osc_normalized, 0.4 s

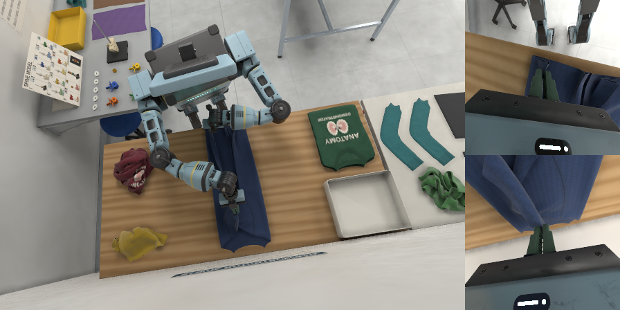R 717 -86 122, 49 -9 -87, 25 97 5, 4. L 233 -33 56, -26 -20 -95, 26 93 -26, 5. Base. Camera 851 -56 1270, -33 5 -94, 40 91 -9

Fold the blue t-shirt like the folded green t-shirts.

[0.048, 0.195, -0.381, 0.033, -0.109, -0.006, 0.88, 0.026, 0.071, -0.141, -0.207, 0.052, 0.001, 0.88, 0.000, 0.000, 0.000]
